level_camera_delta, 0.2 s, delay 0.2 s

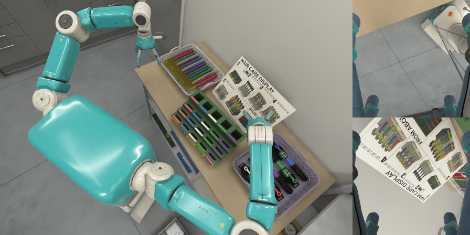R 377 657 321, 43 71 56, -72 -11 68, 126, tips 0 -73 123, 72 0 123, 0 72 123, -72 0 123. L -121 633 674, 0 100 0, 83 0 -56, 126, tips 0 73 123, 73 0 123, 0 -73 123, -73 0 123. Base. Camera 981, 3 89 46, 100 -4 0

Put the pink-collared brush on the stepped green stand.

R506533425453482505500t500500500i500500500m500500500r500500500 L500500500500500500500
